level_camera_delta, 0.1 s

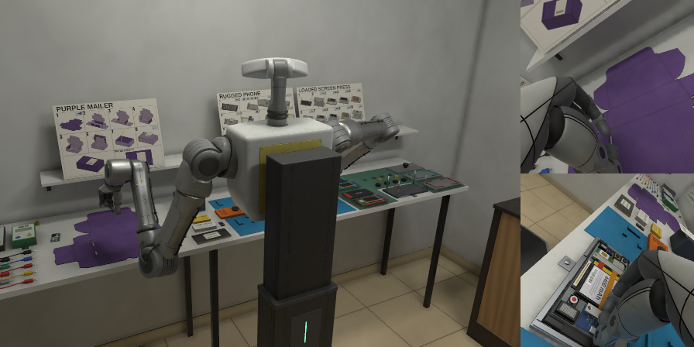R 210 870 1880, 0 100 0, -90 0 -45, 0, tips 19 44 122, 19 58 124, 7 47 80, -11 43 71. L -533 741 1513, 0 100 0, 65 0 -76, 4, tips 17 -36 122, 19 -66 124, 7 -47 81, -11 -43 71. Base. Camera 896, 1 35 93, 100 -2 0

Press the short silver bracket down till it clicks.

R500510499500500500501t501505498i501496498m500500496r500500497 L500500499500500500501t500500500i500500499m500500500r500500500 B500500500
